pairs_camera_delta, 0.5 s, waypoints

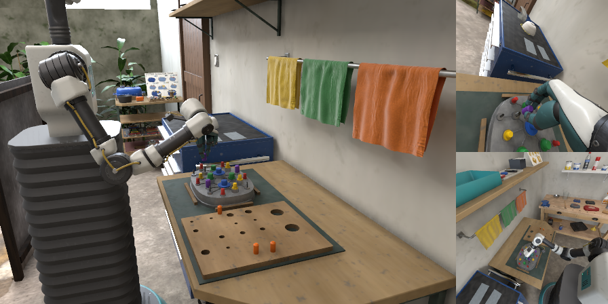R -93 6 1299, 4 93 37, 28 -36 89, 10, tips 16 34 124, 24 58 126, 6 59 125, -10 43 56, -22 41 51. Base. Camera 535, -2 -95 -31

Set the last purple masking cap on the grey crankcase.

position x=+0 y=+3 z=+5 rotation rx=+0.2 ry=+0.0 rz=-0.1 grip=-10 thumb thumb_x=+1 thumb_y=+10 thumb_z=-3 index index_x=-1 index_y=-6 index_z=-2 middle middle_x=+0 middle_y=-5 middle_z=-2 ring ring_x=+0 ring_y=-1 ring_z=+0 little little_x=+0 little_y=+0 little_z=+0 | base forward=+0 left=+0 turn_left=+0.0
